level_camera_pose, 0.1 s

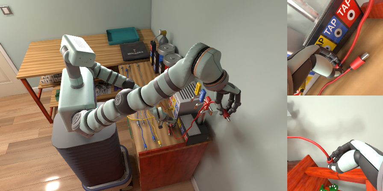R 247 428 343, 8 95 -31, 97 0 24, 9, tips 12 28 104, 19 51 106, 4 49 106. L 195 1096 736, 5 100 8, -99 6 -13, 14, tips 13 -25 105, 20 -50 106, 6 -52 106. Base. Camera 1114, -1 72 69, 100 1 0
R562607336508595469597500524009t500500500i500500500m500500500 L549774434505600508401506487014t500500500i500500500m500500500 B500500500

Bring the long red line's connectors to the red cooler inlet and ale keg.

R562607336508595469597500524000t503524490i498485494m500490496 L549774434505600508401506487000t500487496i499506498m499508497
